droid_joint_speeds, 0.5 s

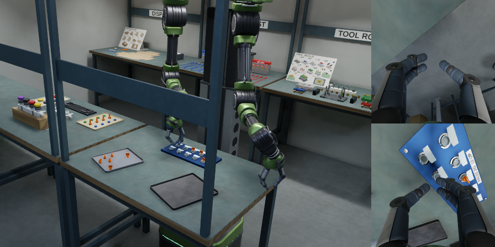R joints -52 -15 105 -33 -86 -94, 292 -19 902, -9 7 -99, -84 53 12, 12, tips 0 -15 145, 12 14 147, -12 14 147. L joints 42 14 74 -40 -93 -83, 379 580 912, 0 0 -100, -75 66 0, 24, tips 0 21 145, 12 -20 147, -12 -20 146. Torso joints 800. Base. Camera 1707 1076 1727, -75 -55 -37, -60 80 4

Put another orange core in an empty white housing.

[0.85, 0.36, -0.34, 0.11, -0.53, 0.81, 0.90, 0.000, 0.000, 0.000, 0.000, 0.000, 0.000, 0.000, 0.000, 0.000, 0.00, 0.00, 0.00, 0.00, 0.00, 0.00, 0.81, 0.000, 0.000, 0.000, 0.000, 0.000, 0.000, 0.000, 0.000, 0.000, 0.000, 0.000, 0.000, 0.000]
